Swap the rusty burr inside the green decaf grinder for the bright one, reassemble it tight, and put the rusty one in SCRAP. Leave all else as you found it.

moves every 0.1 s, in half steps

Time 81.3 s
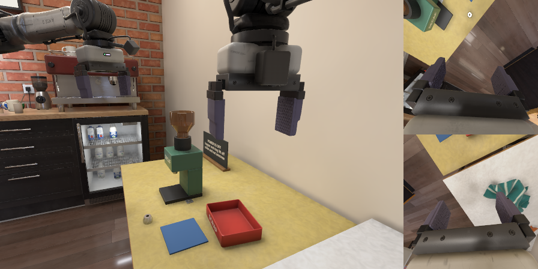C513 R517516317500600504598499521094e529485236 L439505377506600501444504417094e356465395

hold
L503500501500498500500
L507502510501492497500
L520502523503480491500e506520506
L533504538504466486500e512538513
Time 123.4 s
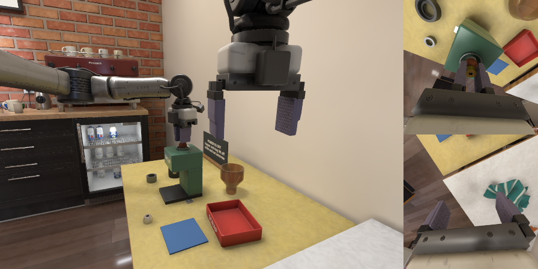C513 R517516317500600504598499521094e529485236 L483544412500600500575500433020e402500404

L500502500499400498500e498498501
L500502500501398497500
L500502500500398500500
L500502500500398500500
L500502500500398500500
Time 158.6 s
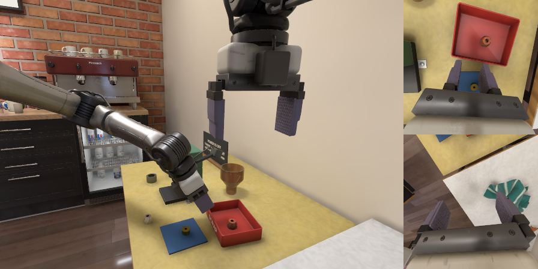C513 R517516317500600504598499521094e529485236 L500578370546588514530500405037e408516399

L394512508497492505500e419472517
L394512508497492505500
L396510510499492503500
L398510509499492503500
L420508506
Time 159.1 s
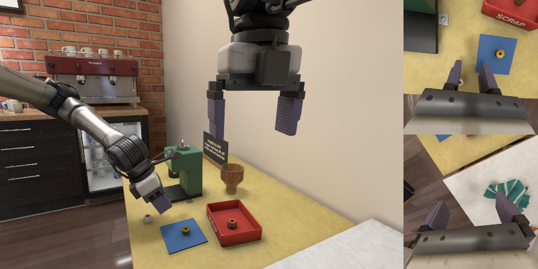C513 R517516317500600504598499521094e529485236 L471581373542589516537500407037e386508402

L447506504499498503500
L476504503
hold
L500500500
hold
hold
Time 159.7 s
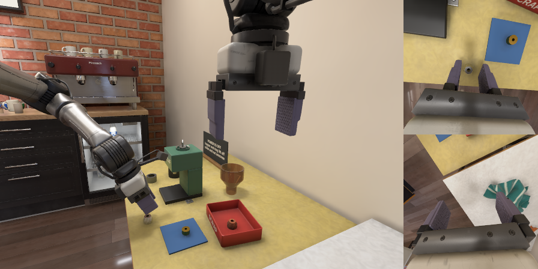C513 R517516317500600504598499521094e529485236 L464581374541590516538500407037e380505402

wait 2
L503512501
L503526501
L503536501
L500538500
L498532501
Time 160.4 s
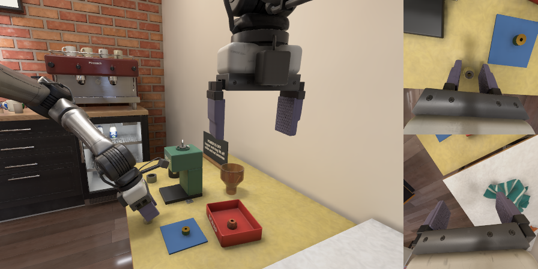C513 R517516317500600504598499521094e529485236 L464588374541590516538500407037e382509401

L498522501
L500512500
L500504500
hold
L500500500500498500463
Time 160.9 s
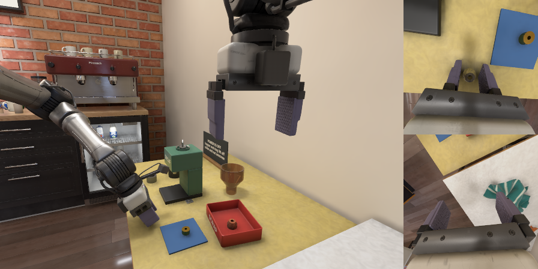C513 R517516317500600504598499521094e529485236 L464591374541590516538500407037e383510401

hold
L500500500500500500500
hold
hold
hold
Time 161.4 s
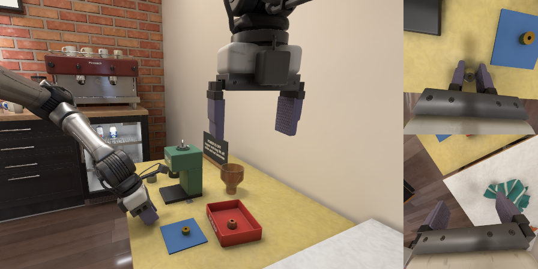C513 R517516317500600504598499521094e529485236 L464591374541590517538500408026e383510401

hold
hold
L500482500
L501460502
L506436511e492460509
L510418520
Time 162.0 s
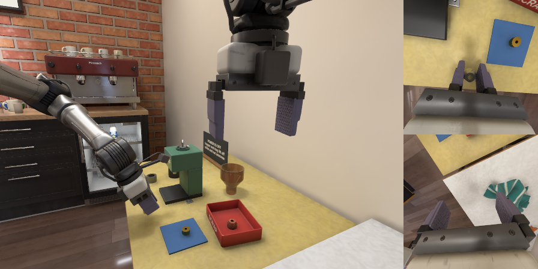C513 R517516317500600504598499521094e529485236 L465581375541590517538500408026e381506402

L515408529500498500500
L517404534500494500500
L519402540500486500500
L521402541500480500500
L521404541500476500500
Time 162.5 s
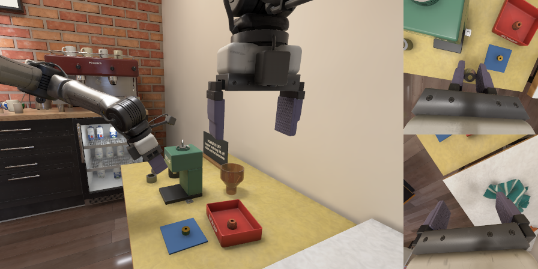C513 R517516317500600504598499521094e529485236 L470555385539590521549500413026e378495403

L522406543500476500500
L524412551500476500500
L532420561502476499500
L539438576502478499500
L543458583500478500500
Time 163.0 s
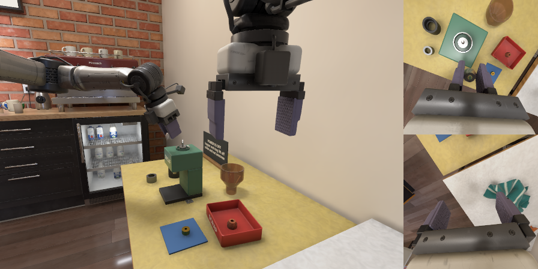C513 R517516317500600504598499521094e529485236 L478534402533590529566500425026e382492405

L542482581500478500500
L537504570503482501500e541504504
L523524547502488499500e528504502
L511534522502494499500e515510500
L502526506
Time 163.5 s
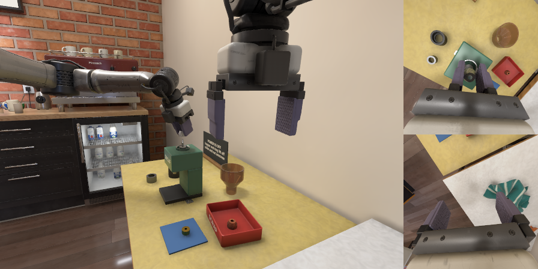C513 R517516317500600504598499521094e529485236 L485538415529590533575500434026e390494405

L500510500
hold
hold
hold
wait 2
L500510500
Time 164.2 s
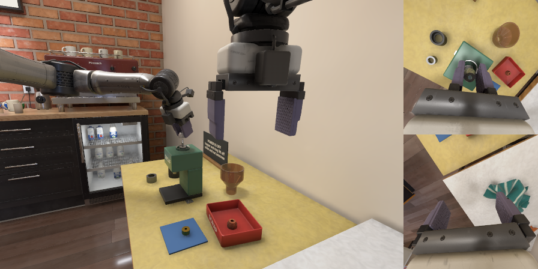C513 R517516317500600504598499521094e529485236 L485538415529590533575500434026e390495405

L500520500
L500524500
L500524500
L500522500
L500520500
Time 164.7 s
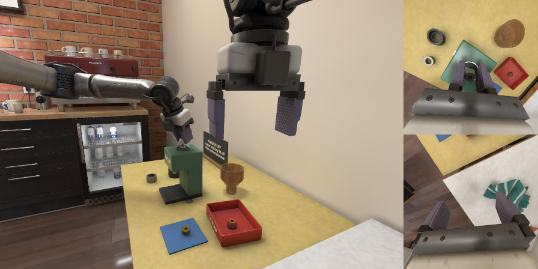C513 R517516317500600504598499521094e529485236 L485544415529590533575500434026e391496405

L500518500
L500516500
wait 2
L500504500500500500510
L500504500500500500508
hold
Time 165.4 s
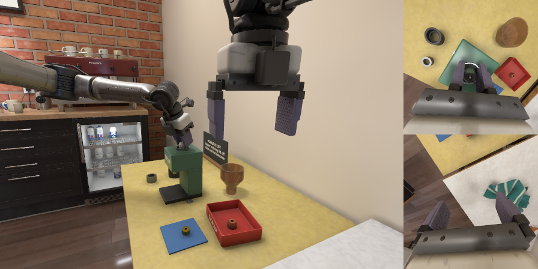C513 R517516317500600504598499521094e529485236 L485547415529590533575500434026e391497405

hold
hold
hold
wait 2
L500480500
L500456500
